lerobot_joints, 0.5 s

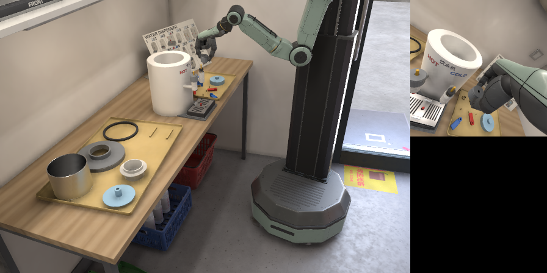R joints 67 5 122 -16 -84 18, 240 -494 1049, 0 -15 -99, 0 -99 15, 18, tips 20 30 148, 20 81 149, 8 54 76, -13 51 68. Torso joints 772. Base. Camera 1676 371 1683, -71 -44 -55, -50 86 -4
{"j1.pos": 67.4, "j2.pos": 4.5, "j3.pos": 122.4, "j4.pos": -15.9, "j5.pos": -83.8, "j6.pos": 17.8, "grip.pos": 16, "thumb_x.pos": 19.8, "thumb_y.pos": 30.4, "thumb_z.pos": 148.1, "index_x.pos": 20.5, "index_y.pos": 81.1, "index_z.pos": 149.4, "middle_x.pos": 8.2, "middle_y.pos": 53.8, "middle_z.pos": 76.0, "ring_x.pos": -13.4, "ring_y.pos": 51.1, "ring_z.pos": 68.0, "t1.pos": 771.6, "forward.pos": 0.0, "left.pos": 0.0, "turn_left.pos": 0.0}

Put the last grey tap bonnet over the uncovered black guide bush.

{"j1.pos": 58.8, "j2.pos": 8.7, "j3.pos": 123.4, "j4.pos": -21.4, "j5.pos": -91.3, "j6.pos": 22.3, "grip.pos": 2, "thumb_x.pos": 21.2, "thumb_y.pos": 43.0, "thumb_z.pos": 145.2, "index_x.pos": 21.9, "index_y.pos": 70.0, "index_z.pos": 146.7, "middle_x.pos": 8.2, "middle_y.pos": 53.8, "middle_z.pos": 75.9, "ring_x.pos": -13.4, "ring_y.pos": 50.7, "ring_z.pos": 68.4, "t1.pos": 771.6, "forward.pos": -0.2, "left.pos": 0.0, "turn_left.pos": 0.0}
